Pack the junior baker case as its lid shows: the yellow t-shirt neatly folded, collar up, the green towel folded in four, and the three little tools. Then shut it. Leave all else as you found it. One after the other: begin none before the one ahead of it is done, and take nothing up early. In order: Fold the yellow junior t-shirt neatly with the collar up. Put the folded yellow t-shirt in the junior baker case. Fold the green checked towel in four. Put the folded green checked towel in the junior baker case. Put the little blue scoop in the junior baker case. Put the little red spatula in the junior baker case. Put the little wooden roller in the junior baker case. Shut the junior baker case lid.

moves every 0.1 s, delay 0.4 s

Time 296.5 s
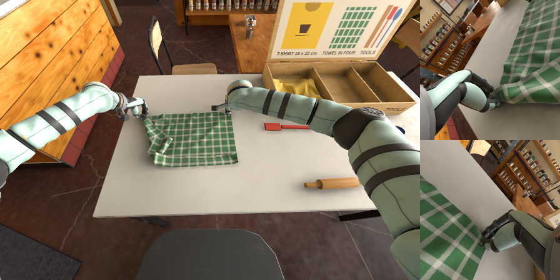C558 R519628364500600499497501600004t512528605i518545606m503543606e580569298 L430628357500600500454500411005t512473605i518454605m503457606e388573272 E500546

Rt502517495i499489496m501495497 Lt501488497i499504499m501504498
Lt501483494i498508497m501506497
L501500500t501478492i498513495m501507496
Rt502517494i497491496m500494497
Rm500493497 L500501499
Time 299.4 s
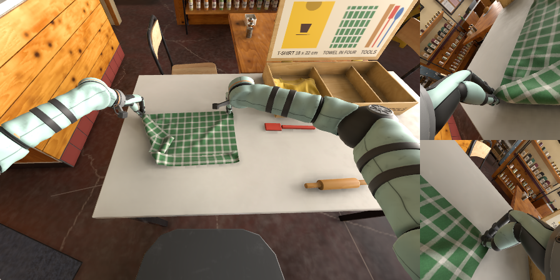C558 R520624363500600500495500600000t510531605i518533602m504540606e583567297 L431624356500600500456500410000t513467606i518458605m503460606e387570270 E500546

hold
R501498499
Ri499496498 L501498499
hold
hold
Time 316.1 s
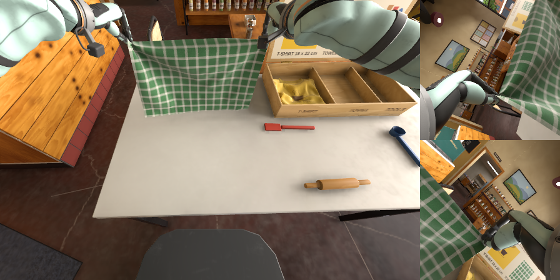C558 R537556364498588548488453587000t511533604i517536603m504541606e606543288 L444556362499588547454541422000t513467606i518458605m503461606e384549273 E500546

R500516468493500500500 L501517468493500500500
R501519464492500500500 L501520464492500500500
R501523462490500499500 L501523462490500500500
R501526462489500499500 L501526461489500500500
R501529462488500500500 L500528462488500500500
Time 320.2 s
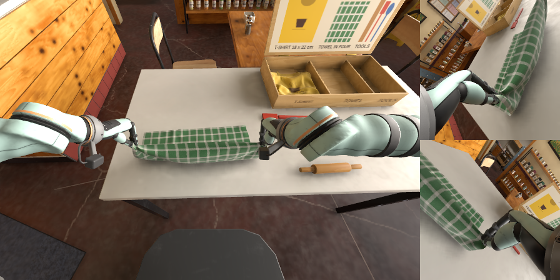C558 R539599309500600500487500599000t511533604i517536603m504541607e617556278 L446599306501600500455500411000t513466606i518458606m503461606e371546248 E500546

R499501506495500500500 L499501504495499500500
R499503509494499500500 L499503506494499500500
R499504510493499500500 L499504507493499500500
R499505511491500500500 L498505508491499501500
R498507514490500500500 L498506511490499501500
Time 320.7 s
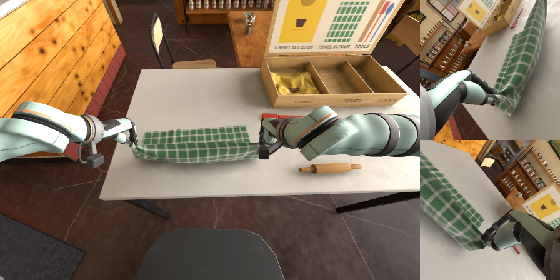C558 R539599309500600498487502599000t511533604i517536603m504541607e617556279 L446599307501600499455499411000t513466606i518458606m503461606e371547249 E500546

R498509517488499500500 L498509513488499500500
R498511519487499500500 L497511515486499500500
R498513522485499500500 L497513517485498501500
R497514523484499501500 L497514518484498501500
R497516522485499501500 L496516519484498501500
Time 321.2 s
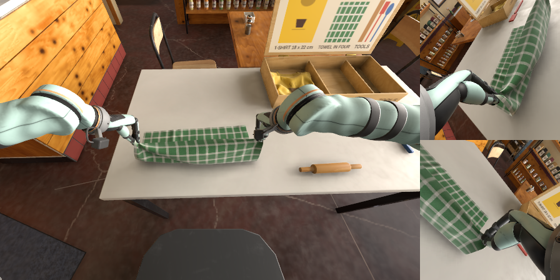C558 R538602315501598482487518598000t511533604i517536603m504541607e614557282 L445602311500599483457485411000t513466606i518458606m503461606e373551255 E500546

R497517522485499500500 L496517519484498501500
R497518522485499500500 L496518518485499501500
R497517520486499500500 L497518517487499501500
R498516518488499500500 L497516516488499501500
R498514517490500500500 L498513514490499501500
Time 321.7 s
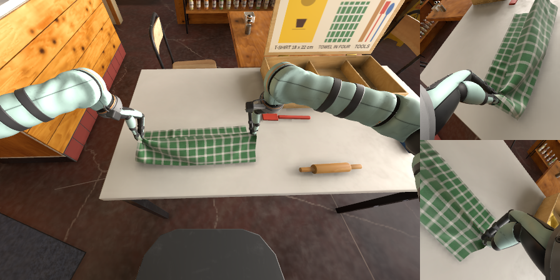C558 R536610326501589454484545588000t510533604i517536603m503541607e605561288 L443610320501589454459459419000t513466606i518458606m503461606e381557268 E500546

R499513515492500500500 L498512512492499501500
R499511512494500500500 L498510510493499501500
R499509510495500500500 L499509509494499501500
R500507508496500499500 L500507508496500501500
R500503504498500499500 L500503503498500501500
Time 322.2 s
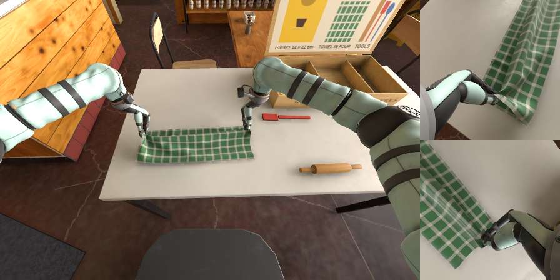C558 R534620337502573432483567572000t510534604i517536603m503541607e589565296 L441620329502574432461438432000t513466606i518458606m503461606e393563280 E500546

R500500500500500500500
hold
hold
R501498499
hold
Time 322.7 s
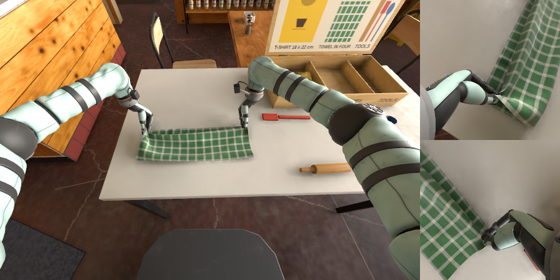C558 R533625343502566425483575564000t510534604i517536603m503541607e577567299 L440625333502566425462431438000t513466606i518457606m503461606e401566285 E500546

R501498499 L500498500
R501496500500500499500 L500497502500499501500
R501495501499501499500 L499495503499499502500
R502495502499501499500 L499495505499499502500
R502496503499501499500 L499496506499498502500
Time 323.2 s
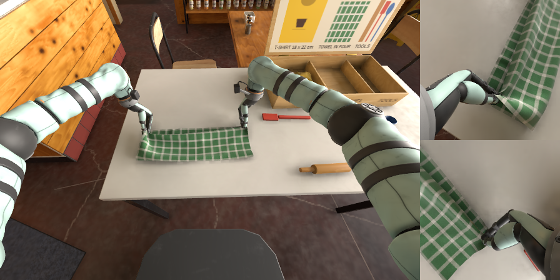C558 R533625343502566425483574565000t510534604i517536603m503541607e577567299 L440625334502566425463431438000t513466606i518457606m503461606e401566285 E500546

R501498503499501498500 L499497506499498503500
R500500502 L499499506499498503500
R501502501500501499500 L499502505499498503500
R500503500500501499500 L500503504500498503500
R500503500 L500502502
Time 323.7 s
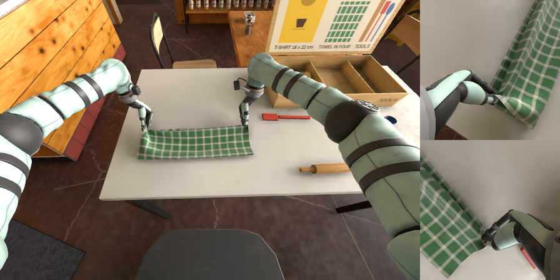C558 R534624345502565424486576564000t510534604i517536603m503541607e575566300 L439623337502565424467429438000t513466606i518457606m503461606e404565288 E500546

R501501500 L500501500500499501500
R501499499500500500500
hold
hold
hold
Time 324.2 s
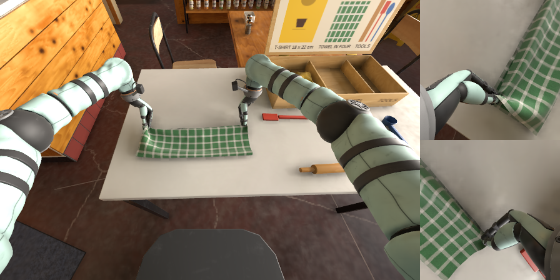C558 R534626346502564423488576563000t510534604i517536603m503541607e571567300 L439625340502564423472426438000t513466606i518457606m503461606e408565290 E500546

hold
R501498497
hold
L500498498
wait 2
R500499498 L501500499
